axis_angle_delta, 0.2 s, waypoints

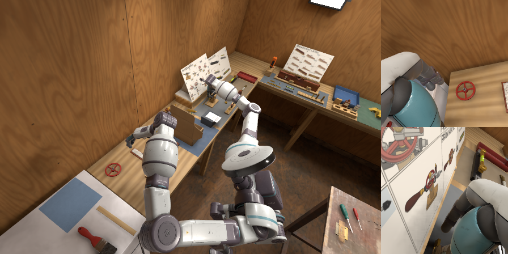R 315 -1056 41, 5 1 -100, -47 -88 -3, 13, tips 21 34 153, 23 81 155, 9 55 93. L 692 -94 331, 0 0 -100, -100 0 0, 119, tips 22 14 152, 30 -130 154, 6 -130 154. Base. Camera 463 553 1191, 0 -70 -72, -99 -10 11

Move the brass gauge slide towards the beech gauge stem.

right position: 0.1 0.0 -1.2; rotation: -0.79 0.23 0.56 0.3; gripper: 1.4; thumb: 0.0 0.0 0.0; index: 0.0 0.0 0.0; middle: 0.0 -0.1 0.0
left position: 0.0 0.0 0.0
